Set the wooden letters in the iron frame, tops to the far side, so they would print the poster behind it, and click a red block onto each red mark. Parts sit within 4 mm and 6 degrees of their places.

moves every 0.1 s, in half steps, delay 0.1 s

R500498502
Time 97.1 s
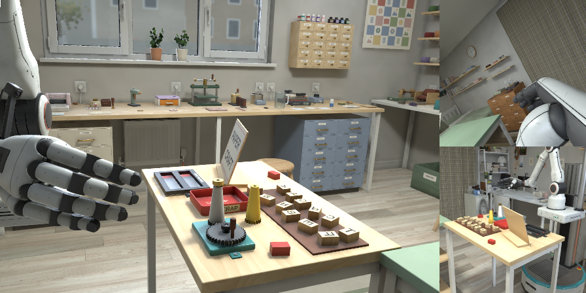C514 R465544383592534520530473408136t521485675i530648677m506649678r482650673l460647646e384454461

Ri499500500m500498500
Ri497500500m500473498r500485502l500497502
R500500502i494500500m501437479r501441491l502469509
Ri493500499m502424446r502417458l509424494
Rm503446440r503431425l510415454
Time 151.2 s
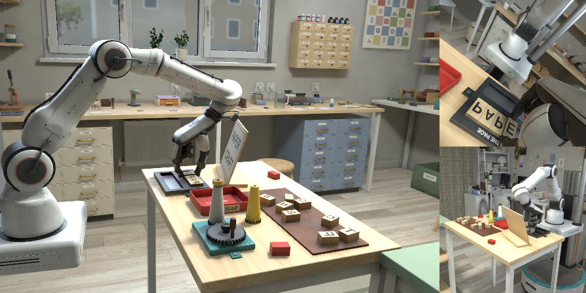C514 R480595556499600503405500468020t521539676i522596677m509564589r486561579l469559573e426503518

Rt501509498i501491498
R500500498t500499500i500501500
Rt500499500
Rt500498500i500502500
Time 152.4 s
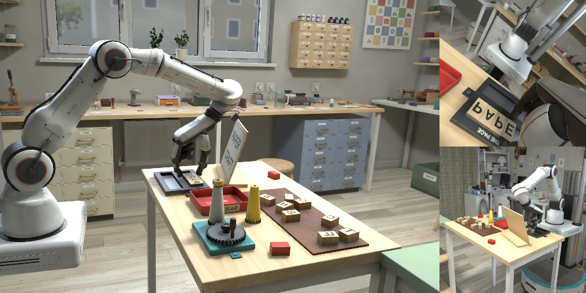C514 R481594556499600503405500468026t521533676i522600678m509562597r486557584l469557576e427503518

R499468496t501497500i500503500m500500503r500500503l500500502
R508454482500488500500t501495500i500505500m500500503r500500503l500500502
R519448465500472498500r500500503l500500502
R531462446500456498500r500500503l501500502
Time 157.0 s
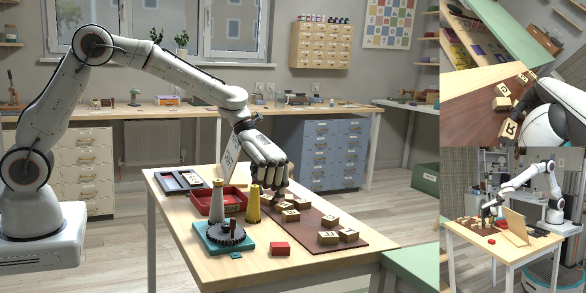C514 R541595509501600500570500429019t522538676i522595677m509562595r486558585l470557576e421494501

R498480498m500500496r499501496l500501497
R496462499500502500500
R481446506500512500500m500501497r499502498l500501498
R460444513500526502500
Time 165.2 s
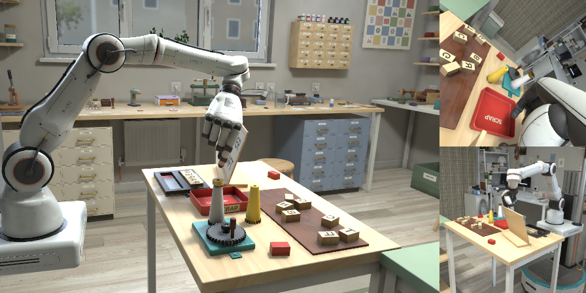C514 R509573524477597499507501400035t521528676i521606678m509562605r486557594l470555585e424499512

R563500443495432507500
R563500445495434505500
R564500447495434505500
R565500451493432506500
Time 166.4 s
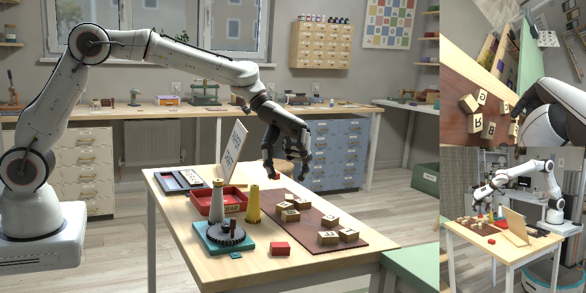C514 R552573489498588453600502499035t521528676i521606678m509562605r486557594l470555585e421494497

R555502463494444493500
R550504468494452493500
R543508472497458495500
R537510475497464495500
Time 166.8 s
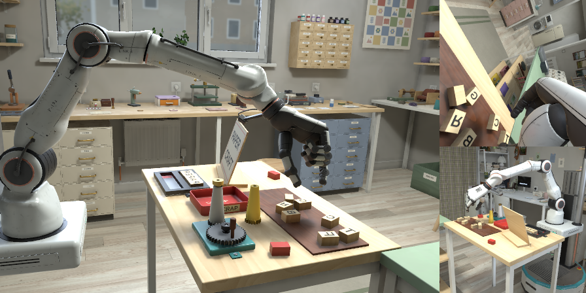C514 R565574482518585451593502538035t521528676i521606678m509562605r486557594l470555585e423494492

R532512478497468495500
R529518481499470494500
R527524482499474494500
R525538482499476496500
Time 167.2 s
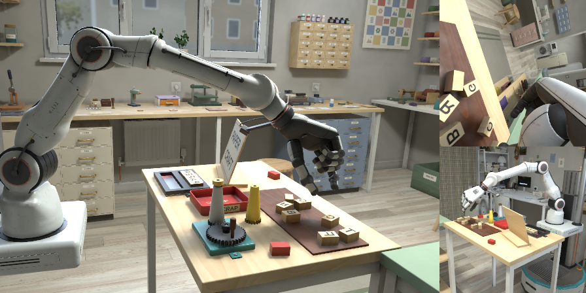C514 R572577478532583454581501558035t521528676i521606678m509562605r486557594l470555585e427497488

R521548485499480496500
R512548491499488496500
R503540497502494498500
R500522500
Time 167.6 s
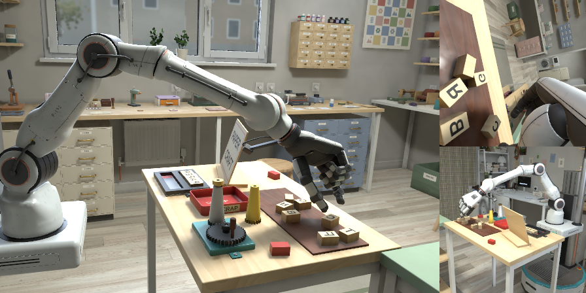C514 R577587475539582457574501567035t521528676i521606678m509562605r486557594l470555585e432500485

hold
R498498498500500500500
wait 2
R498498500
hold
R498498502
R497498505
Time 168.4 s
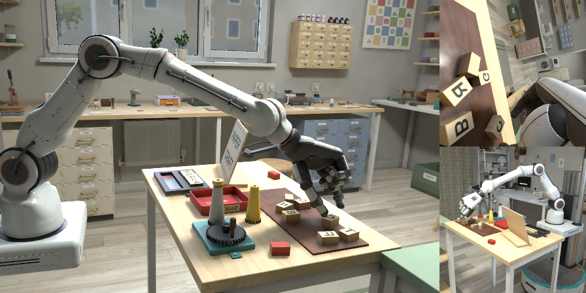C514 R577589475539582458573500568035t521528676i521606678m509562605r486557594l470555585e433501484

hold
hold
hold
R500508498
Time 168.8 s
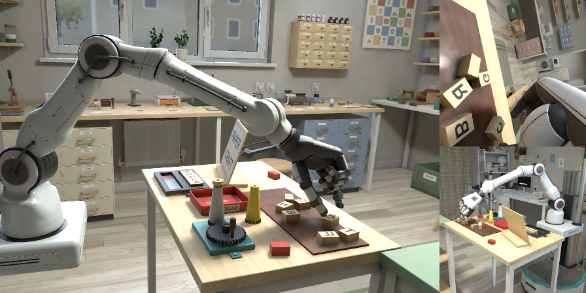C514 R577589476539582458573500568035t521528676i521606678m509562605r486557594l470555585e432501484

R500518498500500498500t500502500i500498500
R498526498
R498522500t501510499i501490499m500500497r500500497l500501497
R498516500t500503500i500496500m500500501r499500500l500501500
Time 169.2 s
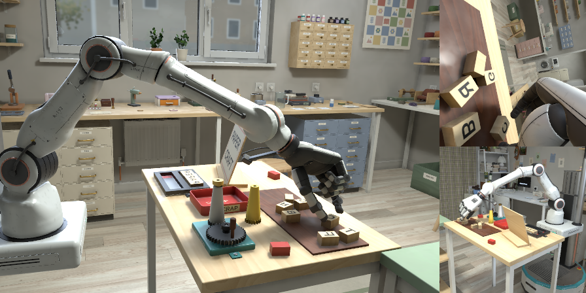C514 R577593476539581457574500568032t521529676i521604678m509562605r486557594l470555585e433501484

R498508500t501507499i501493499m500500499r500500499l500500499
R498504500t499497501i499502501m500500502r500500502l500500501
R497500503t500504500i500494500m500500499r500500499l501500499
R498500500t499498501i499501501m500500501r500500501l501500501
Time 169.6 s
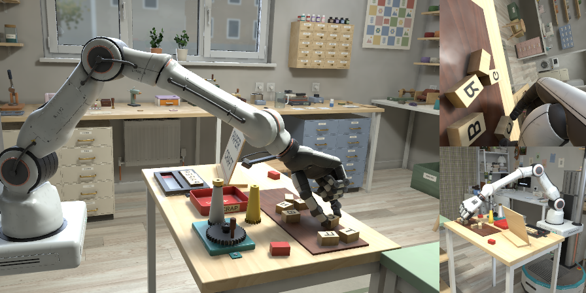C514 R577595476540581457574500568025t522534676i522600678m509561604r486557593l469556584e434502484

Rt500503500i500495500
R500498498t500501500
Rt501512498i502486497m500501498r500501497l500500498
Rt502522495i503478494m500500495r500500496l501500496
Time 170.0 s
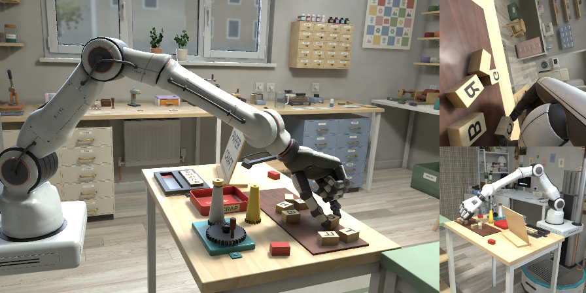C514 R577595476540581457573500568022t521535676i522596678m509561605r486557594l470556585e434502484

Rt502527493i503474492r500500496
R498494500m500500495r500500496l501501496
R498480500t502527492i503474492m500500496r500500496l501501496
R498460500i504474492m500500496r500501496
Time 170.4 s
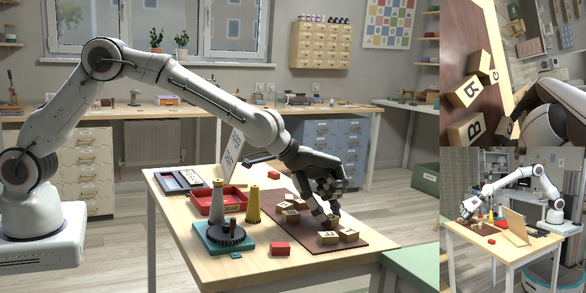C514 R577595476539581457574500568019t521537676i521594678m509562598r486557588l470556579e434502484

R492432502m500500496r500501496l500501497
R483414506m500500496r500501496l500501497
R461402519502504500500m500500496r499501496l500501497
R438414532502508500500m500501496r499501497l500501497
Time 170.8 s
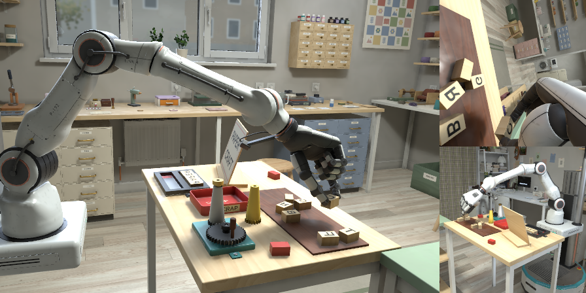C514 R574579477540581457574499568019t521538676i521594678m509562593r486558583l470558575e429498485

R415432544502510498500
R404454548502510498500m500502498r500502498l500501498
R403474551502510498500
R405484550502512500500
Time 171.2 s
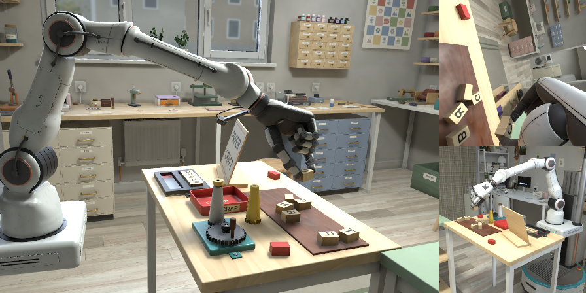C514 R557566486539581456578496563020t521538676i521594678m509564589r486559580l469559572e411489488

R410494545502512500500r499502499
R417498541502510500500
R417502543502508500500
R415502544502510500500
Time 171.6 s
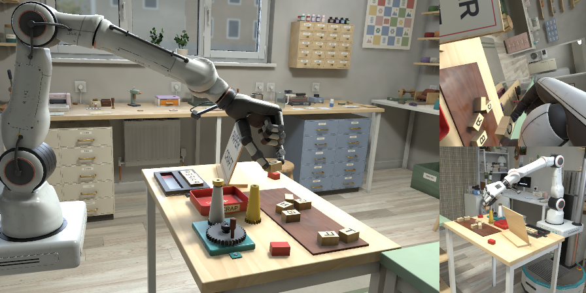C514 R538565496538581455582493557020t521538676i521594678m509564589r485561579l469559572e392484490

R406500548502510500500
R401500551502512498500
R397502554502512498500
R394502557502512500500
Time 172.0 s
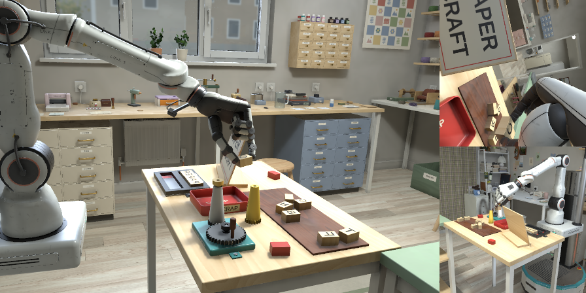C514 R518565507537580453586489550020t521538676i521594678m509564589r485561579l469559572e376483487

R393502555502512500500
R395506554502512500500
R394514557502512500500
R395524554502512500500
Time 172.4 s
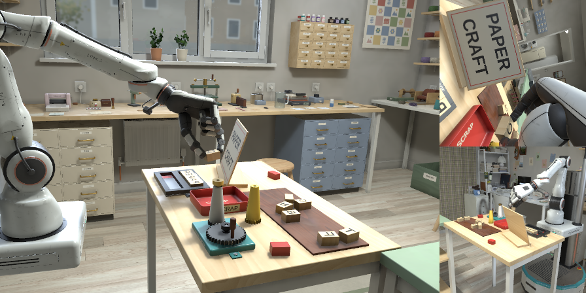C514 R495566519536580452589486543020t521538676i521594678m509564589r485561579l469559572e364485478

R401540551502512502500
R410556547500510502500
R430576536500508502500
R452584525500506502500
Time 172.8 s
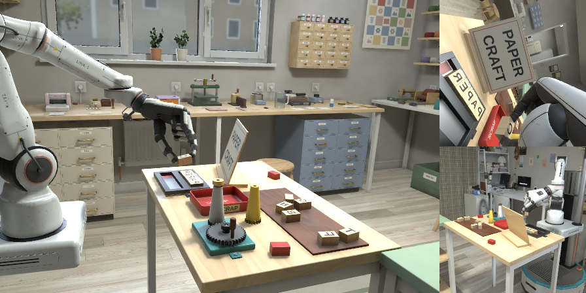C514 R475575530535579450592482536020t521538676i521594678m509564589r485561579l469559572e365485471

R476572512
R490550502
R498526498
hold
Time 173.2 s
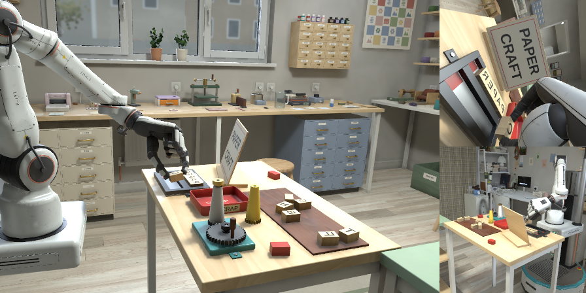C514 R470588533533580449593483534020t521538676i521594678m509564589r485561579l469559572e372484477

hold
hold
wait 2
R502500498
Rt501527493
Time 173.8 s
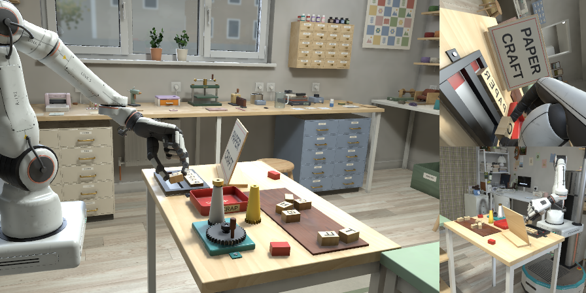C514 R470588533533580450593483534020t521538676i521594678m509564589r485561579l469559572e372484477

hold
hold
hold
R500502498
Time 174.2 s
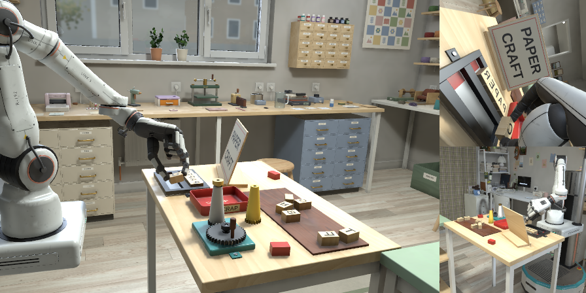C514 R471589533533580450593483534020t521538676i521594678m509564589r485561579l469559572e372484478

R500506498
R500508500
R500508500500498502500
R500508500
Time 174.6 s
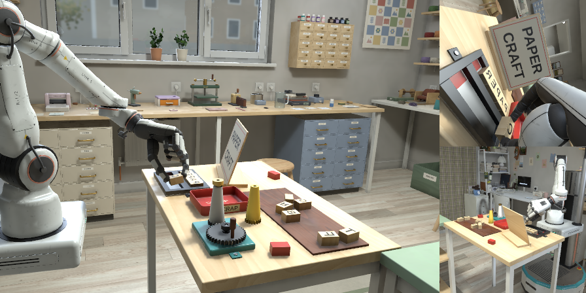C514 R470590533533580450593484534020t521538676i521594678m509564589r485561579l469559572e372483478

R500508498
R500508500
R500508500
R500510500
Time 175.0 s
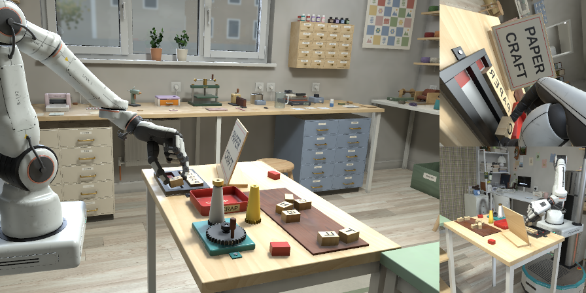C514 R470592533532580450593484535020t521538676i521594678m509564589r485561579l469559572e373483479

R497508497
R495502497
R498500498499500506500
R504504499497500513500
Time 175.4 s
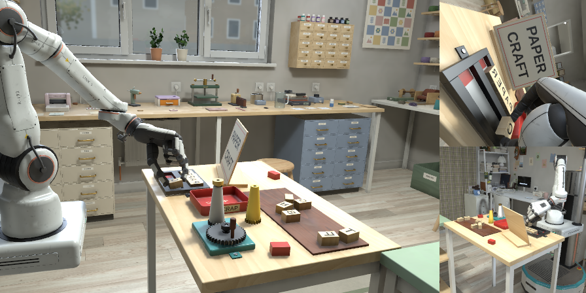C514 R470593533532580450593485535020t521538676i521595678m509564589r485561579l469559572e373483480

R508506498494500518500
R508504498494500518500
R506502499496500511500
R503502497499500504500
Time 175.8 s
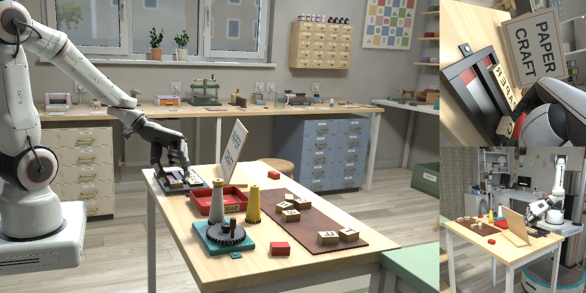C514 R471595533522582447594497535020t521538676i521595678m509564589r485561579l469559572e375483483

R502502498
hold
hold
Rt501516496i503484496
R500502498t500503500i500497500
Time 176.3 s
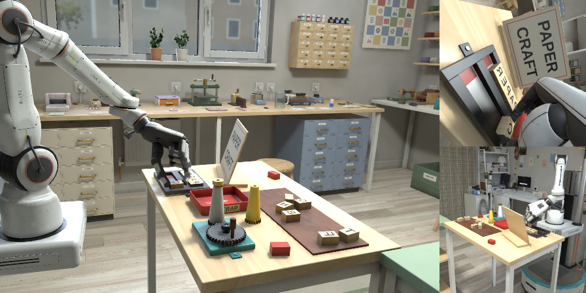C514 R471595533521582447594498535020t521538676i521595678m509564589r485561579l469559572e375483483

Rt500499500i500501500
R499500496t500499500i500501500
R499498496t500498500i500501500
Rt501497500i500502500
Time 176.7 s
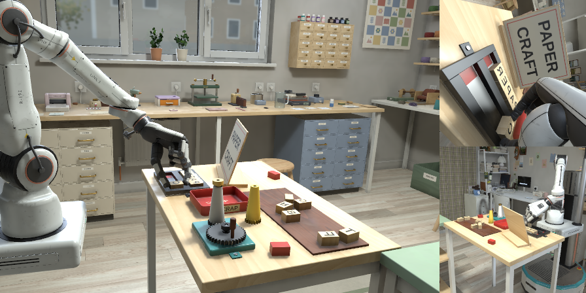C514 R471595532521582447594498535023t520536677i521598678m509564589r485561579l469559572e375483483

Rt501495500i500504500m500499505r500498503l501498503
Rt501497500m500499508r501496505l500498505
Ri500501500m500499508r500497509l501496506
Rm499500508r500500506l501498507
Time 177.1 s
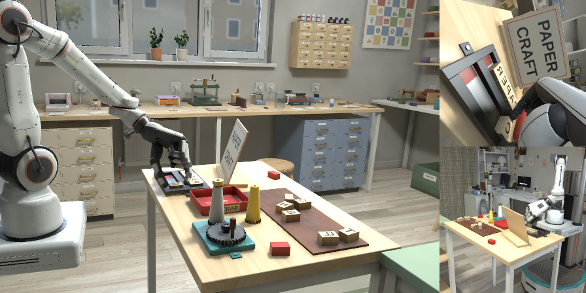C514 R471595532522582447594498535029t521532677i521601678m509563595r486558584l469557576e375483483

Rm500500503r500500504l501500505
R498494498m500500503r500500503l500501504
R498488498m500500503r500500503l501500503
R498480498r500500503
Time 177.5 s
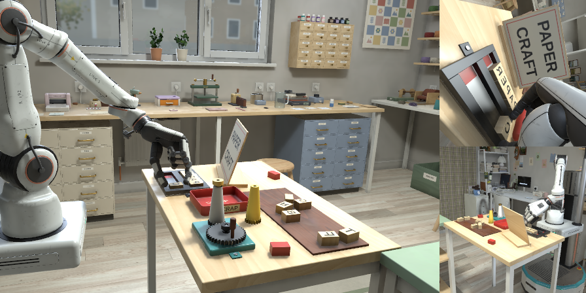C514 R471594532522582447594498535028t521532677i521601678m509562601r486558590l469556582e375483483

R499466496t500498500i500502500m500500503r500500503l501500502
R506438492502498502500t500496500i500504500m500500503r500499502l500500501
R520414487505496503500
R544406476509494504500
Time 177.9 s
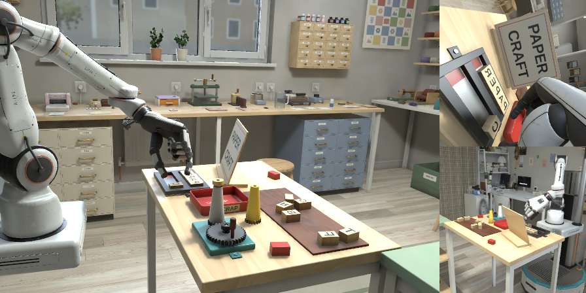C514 R472584531522582448593498536032t521529677i521604678m509562605r486557593l470556585e371484478

R566414465512492508500
R581436457516490509500
R590456453518488508500
R588474454516488507500
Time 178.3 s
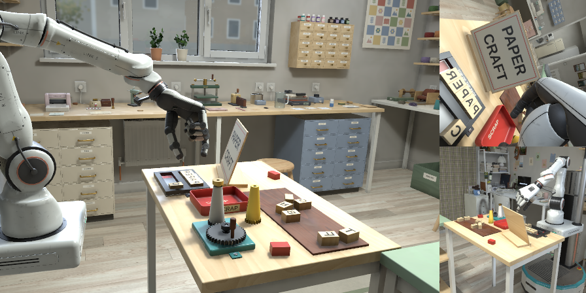C514 R486568524520589458591500542034t521528677i521605678m509562605r486557594l469556585e363485476

R581486457515488505500
R575494461513488505500
R571496461513490505500
R571500461513490505500
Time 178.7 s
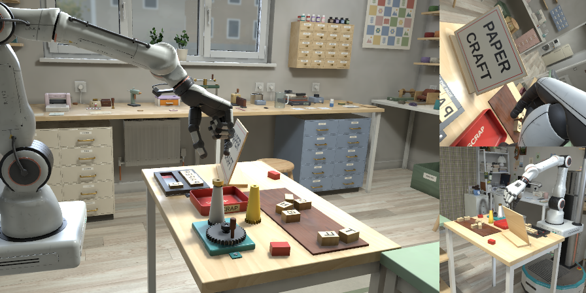C514 R503565516517594469587500550034t521528677i521605678m509562605r486557594l469556585e368483484

R573500461513490505500
R579502460514490507500
R588504456517488511500
R594510452517486511500
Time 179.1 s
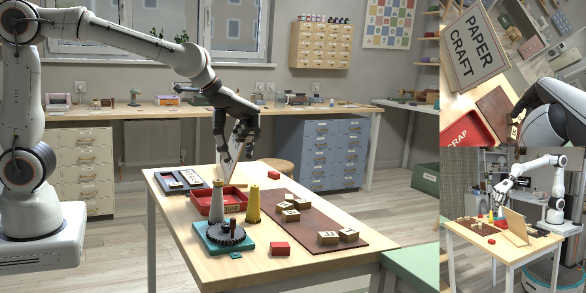C514 R520565508513597481583500557034t521528677i521605678m509562605r486557594l469556585e383483488

R599514449517486511500
R597528449517486511500
R590544453515488511500
R576564463512490510500
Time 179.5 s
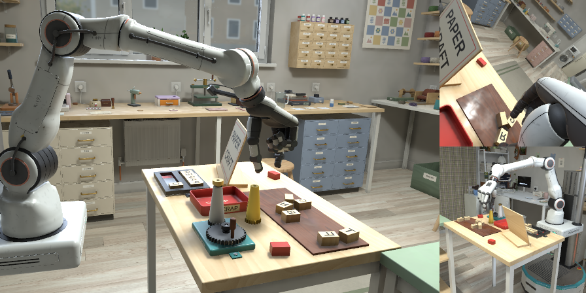C514 R541570497505600494576500565034t521528677i521605678m509562605r486557594l469556585e411489486

R557580473510492506500
R531578485505496503500
R511558493
R500534500
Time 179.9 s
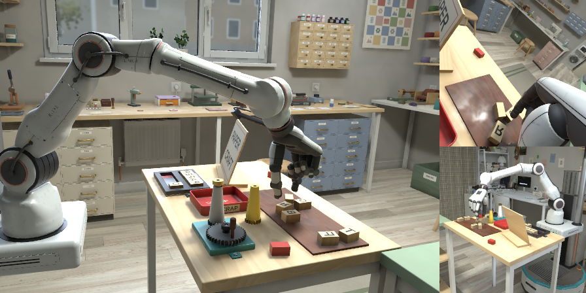C514 R551586492500600500573500569034t521528677i521605678m509562605r486557594l469556585e431500481

R496514501
R498502500500500500500
hold
R498498500
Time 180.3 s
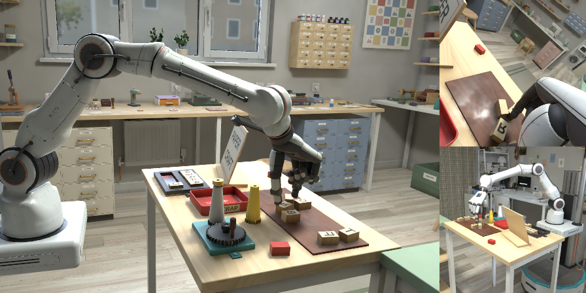C514 R551589492500600500573500569034t521528677i521605678m509562605r486557594l469556585e432501480

R496500501
R494504501500500498500
R494506499
R494506499
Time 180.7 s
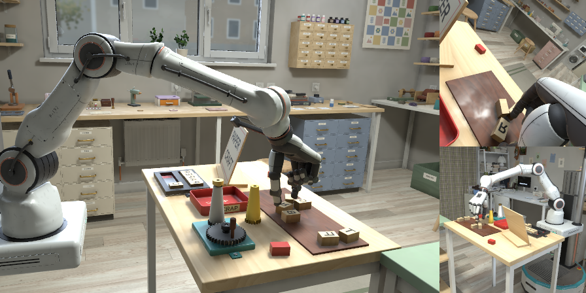C514 R551589492501600500573500569034t521528677i521605678m509562605r486557594l469556585e431500481

R496508499
R498510498
R498508498
R498508500
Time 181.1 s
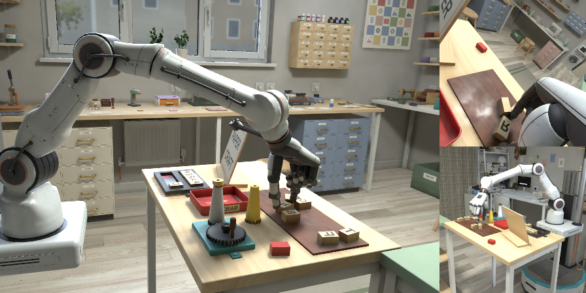C514 R551592492500600500573500569034t521528677i521605678m509562605r486557594l469556585e431500480

R500506502
R503504505
R503502505
R501504504
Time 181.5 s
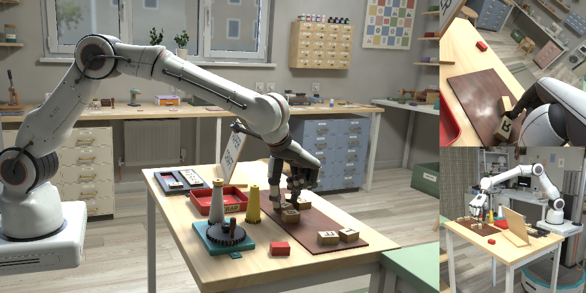C514 R551593493500600500573500569034t521528677i521605678m509562605r486557594l469556585e432501481

R500506500
R498506498
R495504497
R495502497
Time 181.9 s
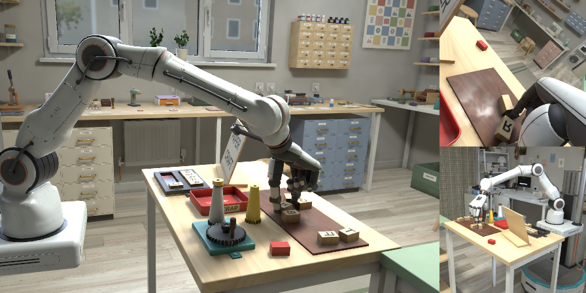C514 R551595493500600500573500569034t521528677i521605678m509562605r486557594l469556585e433501481

R498500498t500505500i500495500
R501500504t500506500i500493500
R504500507t500506500i500493500
Rt500504500i500493500
